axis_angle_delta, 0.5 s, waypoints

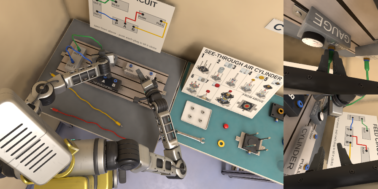R 445 -303 157, 89 37 -27, 18 26 95, 33. L 614 -112 73, 73 8 -68, -10 99 1, 12. Base. Camera 15 -221 1182, 30 -8 -95, -6 -100 6

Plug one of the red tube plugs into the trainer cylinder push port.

right position: 0.0 0.0 0.0; rotation: 0.80 0.08 0.59 0.3
left position: -1.1 -0.2 1.1; rotation: -0.46 -0.88 -0.05 1.0; gripper: 3.3
base: 0.0 0.0 0.0
